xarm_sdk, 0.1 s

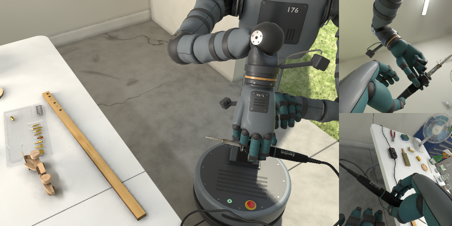R 552 -37 238, -8 1 -100, 100 1 -8, 16, tips 16 31 124, 23 62 125, 6 62 125, -10 43 55, -22 42 51. L 496 -1 241, 98 19 -9, -10 1 -100, 39, tips 15 -20 124, 21 -74 126, 4 -74 125, -12 -74 121, -28 -76 109. Camera 1064 -104 771, -73 -17 -67, -22 98 0
right.set_servo_cartesian([551.7, -37.4, 237.6, -175.4, -0.9, 90.4])
right.set_gripper_position(141)
right.move_thumb(15.9, 31.1, 124.2)
right.move_index(23.5, 62.3, 124.8)
right.move_middle(5.8, 61.9, 125.1)
right.move_ring(-10.0, 43.1, 55.5)
right.move_little(-21.8, 41.8, 50.8)
left.set_servo_cartesian([495.9, -0.8, 241.1, -95.3, 1.3, -79.0])
left.set_gripper_position(344)
left.move_thumb(14.8, -19.7, 124.4)
left.move_index(21.2, -73.5, 125.9)
left.move_middle(3.8, -73.8, 125.0)
left.move_ring(-12.1, -73.8, 121.2)
left.move_little(-27.9, -76.2, 109.5)

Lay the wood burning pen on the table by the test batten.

right.set_servo_cartesian([551.8, -37.4, 237.9, -175.5, -0.9, 90.4])
right.set_gripper_position(7)
right.move_thumb(15.9, 44.1, 120.2)
right.move_index(22.5, 54.9, 122.4)
right.move_middle(6.1, 55.2, 122.1)
right.move_ring(-10.1, 43.0, 55.5)
right.move_little(-21.5, 41.8, 50.8)
left.set_servo_cartesian([485.9, -2.6, 241.8, -95.3, 1.3, -78.9])
left.move_thumb(15.2, -19.5, 124.4)
left.move_middle(3.8, -73.8, 124.9)
left.move_ring(-12.0, -73.0, 121.5)
left.move_little(-27.9, -76.4, 109.5)
